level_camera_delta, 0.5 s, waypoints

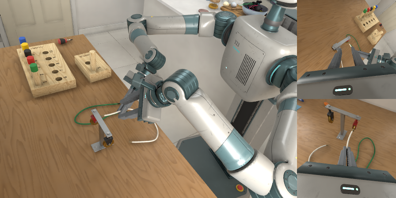R -43 709 706, -48 71 -52, -74 0 67, 5. L -25 545 555, -53 74 41, 2 -47 88, 40. Base. Camera 781, 7 66 75, 99 -10 0

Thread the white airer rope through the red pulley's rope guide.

R472492482500500500495 L402554520515471467500 B500500500
